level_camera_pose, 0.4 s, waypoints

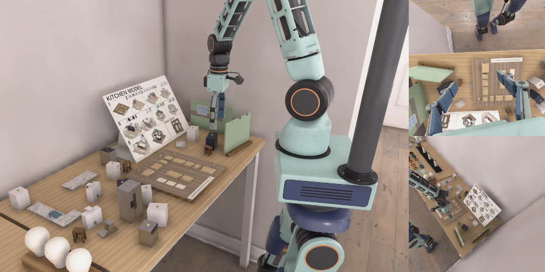R 54 447 1131, 0 100 0, -29 0 -96, 108. Base. Camera 662, 1 41 91, 100 -1 0
R514612533500600500471500404108 B500500500

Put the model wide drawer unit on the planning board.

R499612509500600501471501404061
